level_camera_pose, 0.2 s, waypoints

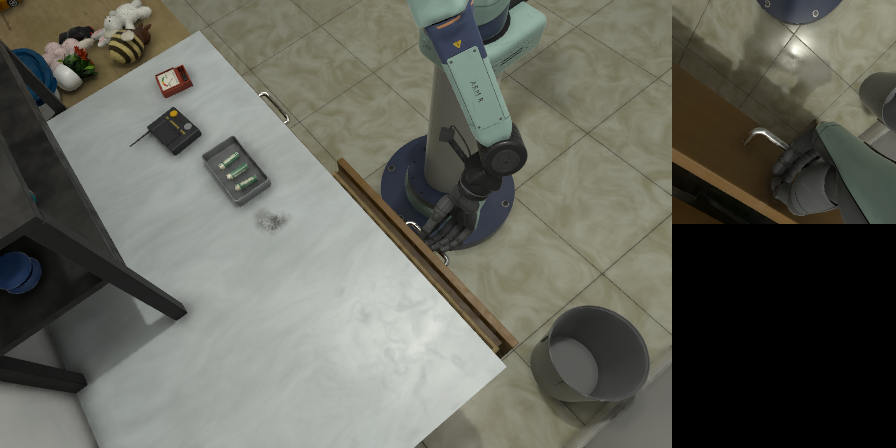R 73 855 379, -74 38 -55, 31 92 23, 2, tips 16 42 123, 21 58 126, 4 58 125, -12 59 121, -28 61 109. Camera 940, -11 89 44, 99 12 0
R518714345426538445531592523002t500500500i500500500m500500500r500500500l500500500

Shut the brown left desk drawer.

R510713339426537444530593523032t497469504m500500501
